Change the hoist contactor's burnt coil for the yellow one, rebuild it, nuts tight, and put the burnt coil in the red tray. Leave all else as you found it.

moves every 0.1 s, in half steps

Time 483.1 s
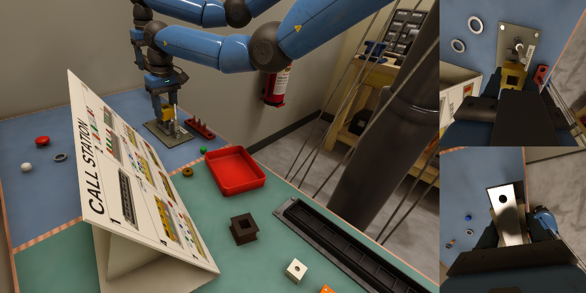C536 R437571472500600500576500565058e516519459 L461590417500600500576500565046e528526374

L504510500
L503516499
L501520498
L503526499
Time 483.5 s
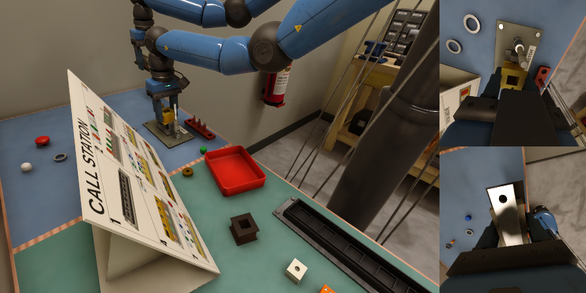C536 R437571472500600500576500565058e516519459 L461594417500600500576500565046e528525375

L502528501
L502526501
L503520499
L503512499
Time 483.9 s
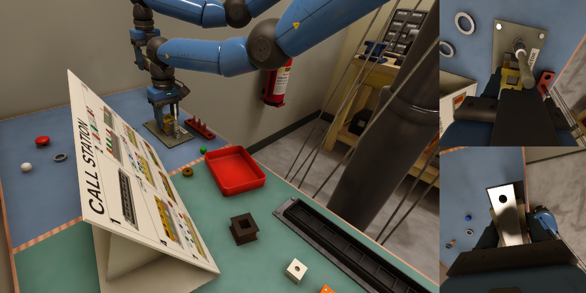C536 R437571472500600500576500565058e516519459 L461600417500600500576500565046e527524375

hold
L501500498
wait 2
L503502499500500500516
hold
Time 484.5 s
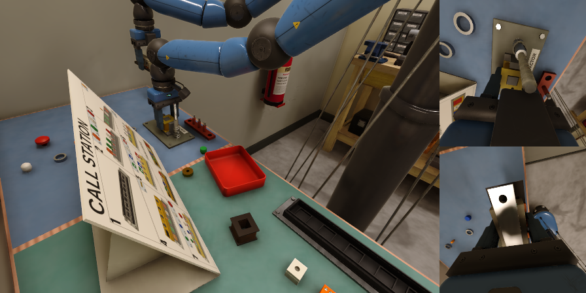C536 R437571472500600500576500565058e516519459 L461601417500600500576500565046e527524375

hold
hold
hold
L500498500
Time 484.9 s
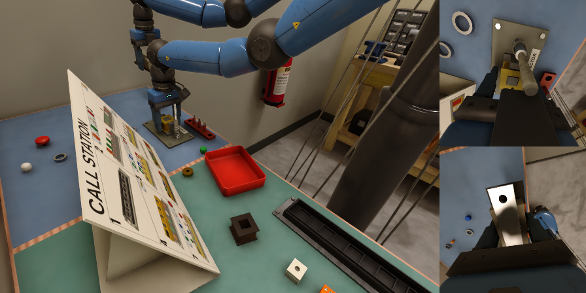C536 R437571472500600500576500565058e516519459 L461601417500600500576500565062e527524375

L500492500
L501478498
L503458499
L503436499
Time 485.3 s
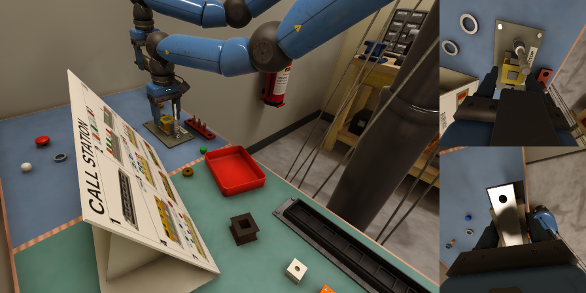C536 R437571472500600500576500565058e516519459 L461595417500600500576500565062e528525375

L503420499
L500412500
L502416501
L506428501
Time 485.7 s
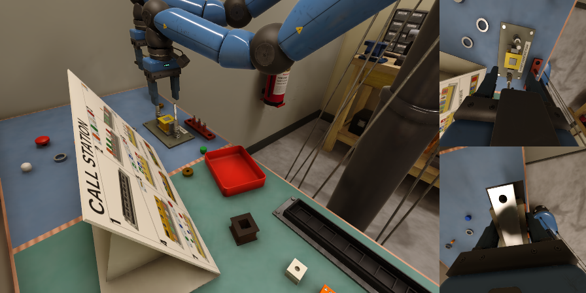C536 R437571472500600500576500565058e516519459 L461577417500600500576500565062e529526374

L524446503498500499489
L550468506
L574488509
L593502511
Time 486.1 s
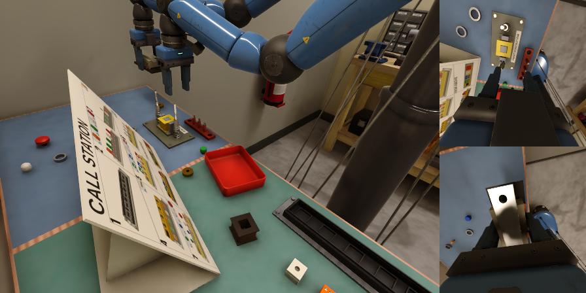C536 R437571472500600500576500565058e516519459 L473571419500600500576501565051e535531374

L590524509
L568552508
L544572505
L524578503
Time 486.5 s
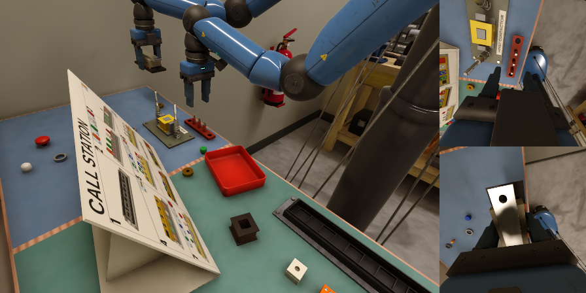C536 R438571472500600500576500565058e516519459 L487583420500600499576501565051e546539370

L509568501
L504546500
L503524499
L503512499
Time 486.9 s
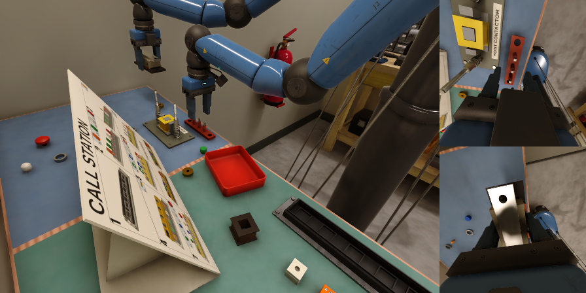C536 R437571472500600500576500565058e516519459 L487592421500600499576500565051e548540369

hold
hold
hold
L500508500
L501520498
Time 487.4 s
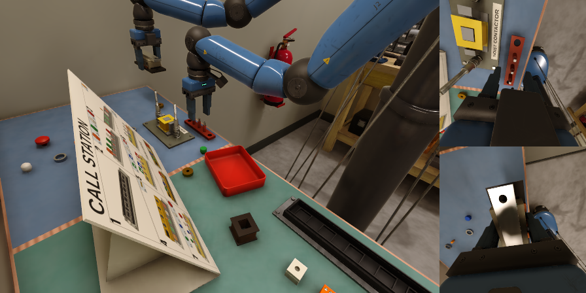C536 R437571472500600500576500565058e516519459 L487593421500600499576500565051e548540369

L501534498502502501500
L501546498
L503548499
L503540499500500500460
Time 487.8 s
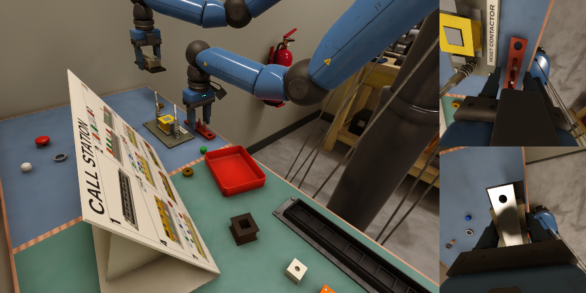C536 R437571472500600500576500565058e516519459 L487603420500600500576500565051e549541369

L503524499500500500460
L500510500500500500460
hold
L501500498500500500465
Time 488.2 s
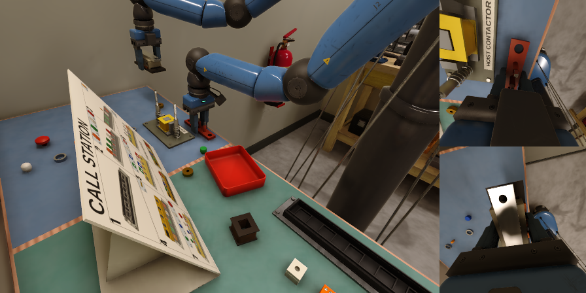C536 R437571472500600500576500565058e516519459 L487606421500600500576500565030e548540369

hold
hold
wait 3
L502492501
L502480501
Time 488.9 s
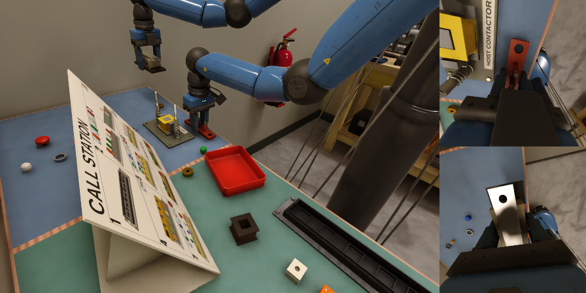C536 R437571472500600500576500565058e516519459 L487605420500600500576500565030e548541369

L500456500
L501432498
L503410499
L501398498
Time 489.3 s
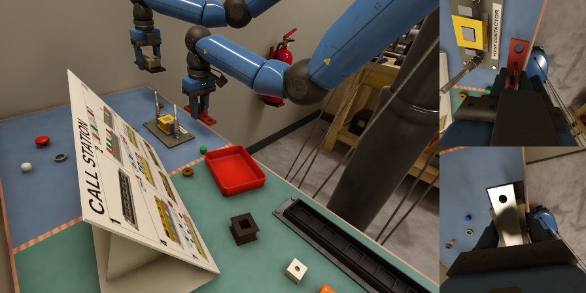C536 R437571472500600500576500565058e516519459 L487589420500600500576500565030e548541369

L494396499
L485404498
L456430495
L428458492
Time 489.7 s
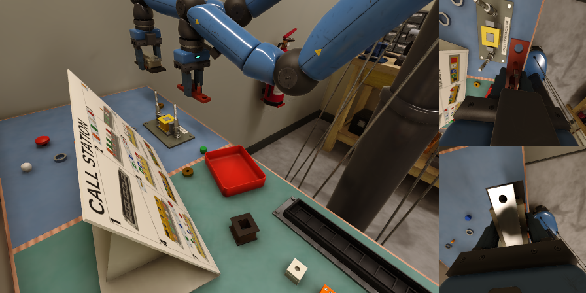C536 R437571472500600500576500565058e516519459 L481572420500600500576500565030e543537372

L408480490
L404494489
L426502491
L452504495
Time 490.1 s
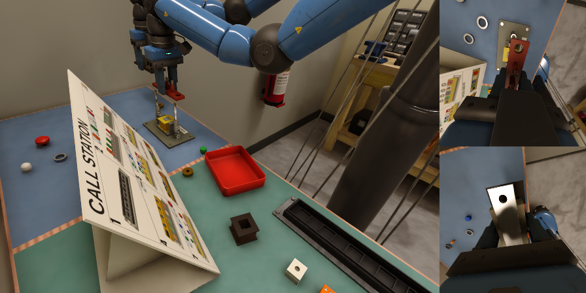C536 R437571472500600500576500565058e516519459 L462571418501600500576499565030e529526375

L478504498
L494502499
hold
hold
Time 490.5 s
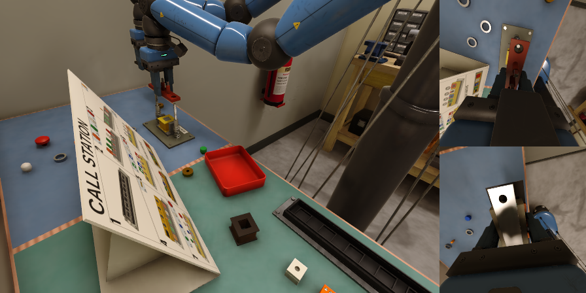C536 R437571472500600500576500565058e516519459 L460572418500600500576500565030e527524375

hold
L502502501
L503506499502498501500
L503512499
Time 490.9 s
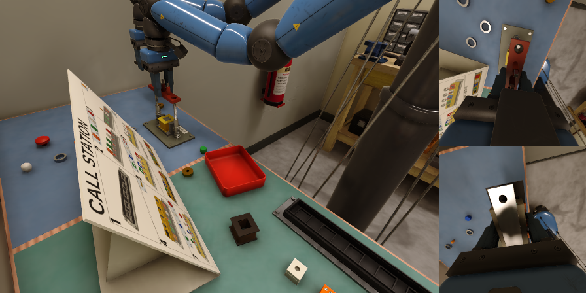C536 R437571472500600500576500565058e516519459 L460573418500600500576500565030e528525375

L503522499
L504532500
L502538501
L500542500
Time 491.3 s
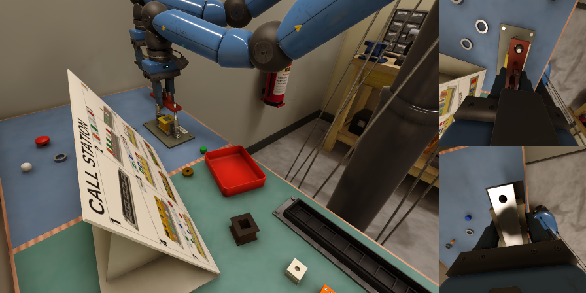C536 R437571472500600500576500565058e516519459 L461581418500600500576500565030e528525375

L501540498
L503534499
L503528499
L503522499
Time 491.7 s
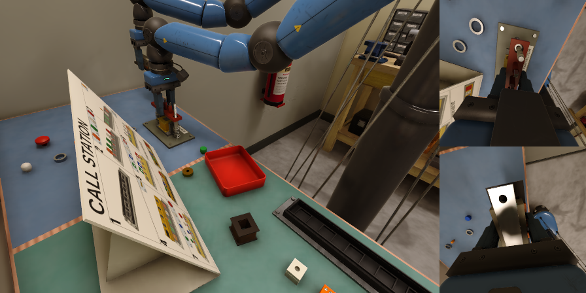C536 R437571472500600500576500565058e516519459 L461589418500600500576500565030e528526374

L503520499
L500520500
L500516500
L502510501
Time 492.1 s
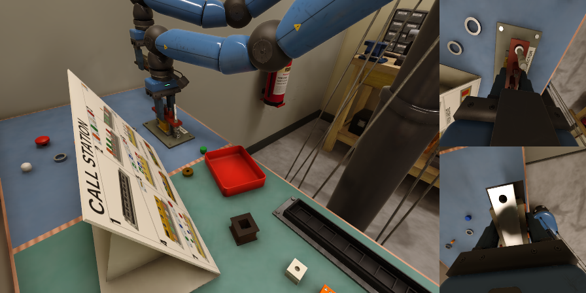C536 R437571472500600500576500565058e516519459 L461593418500600500576500565030e528525375

L502504501
hold
hold
L503504499500500500516
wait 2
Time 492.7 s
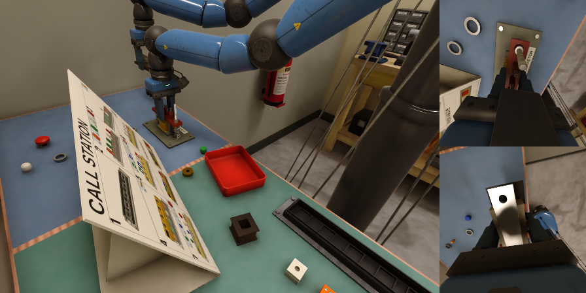C536 R437571472500600500576500565058e516519459 L461593418500600500576500565030e527525375

hold
L500502500
L500498500
L501494498
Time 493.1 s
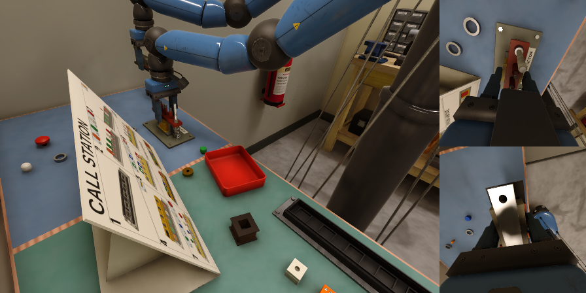C536 R437571472500600500576500565058e516519459 L460594418500600500576500565046e527525375

L503484499
L503468499
R505496491 L503444499
R510496480 L501422498
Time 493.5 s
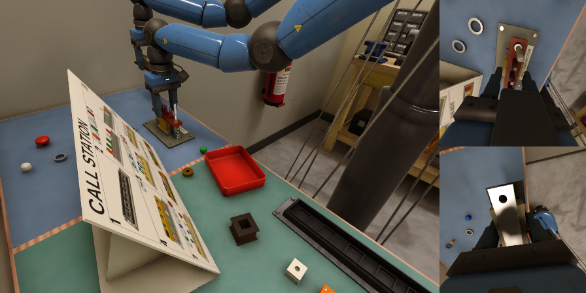C536 R437571471500600500576500565058e516519459 L461587418500600500576500565046e528526375

R521496457 L502418497
R531494432 L505428491500496500504
R540496412 L514452469500488500500
R544496403 L525474443500480500500
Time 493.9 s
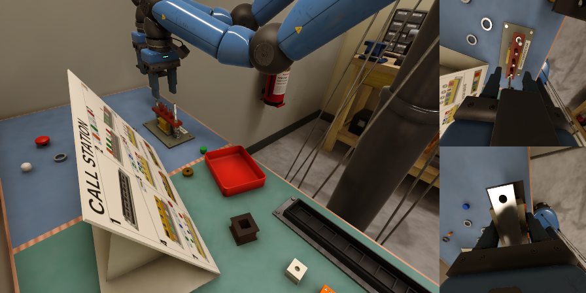C536 R443571458500600500576500565058e522526452 L462572415500600500573500568050e529527373

R547496398 L536490419500472500500
R548496396 L543498404502466501500
R547498398 L544504403506464506500
R545498401 L541510408506464510500
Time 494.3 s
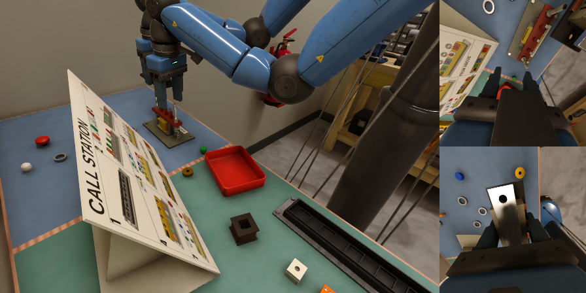C536 R453571435500600500576500565058e530533442 L470571396497600503555499584050e539539361

R540496412 L539528411501464503500
R533498429 L538548416499464495500
R521504452 L537564422496464491500
R511508474 L534572427496464491500
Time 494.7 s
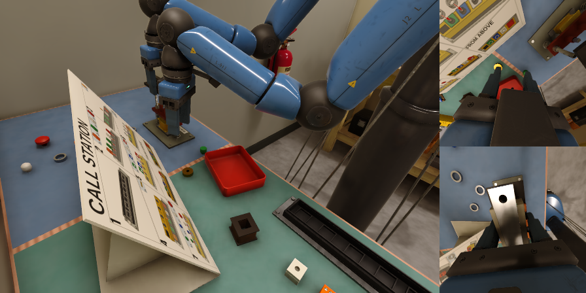C536 R460571419500600500576500565058e535536436 L478581377498600502530499595050e551546351

R503512490 L529574436499466495500
R501516498 L525570445499472497500
R502516501 L518556466498484499500
R502514501 L508540486499494502500
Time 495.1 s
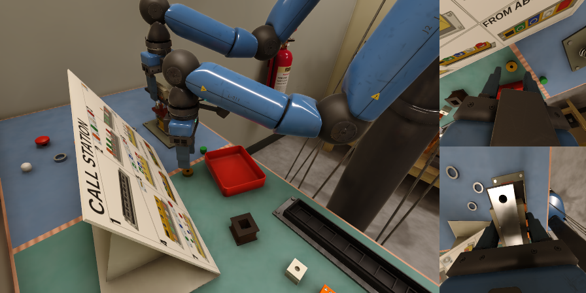C536 R461575418500600500576500565058e536537436 L483596365501600501510499600050e559549346

R502510501 L502524497
R502504501 L502512501
hold
R500496500
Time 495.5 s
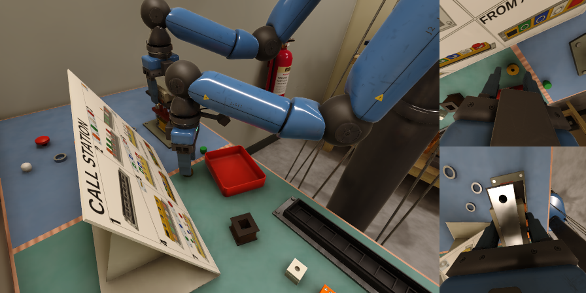C536 R461577418500600500576500565058e537537436 L483599365500600500509500600050e561550345

hold
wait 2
R500500500 L500498500500488500500
R500506500 L500500500500472500500
R502512501 L501500498500448500500
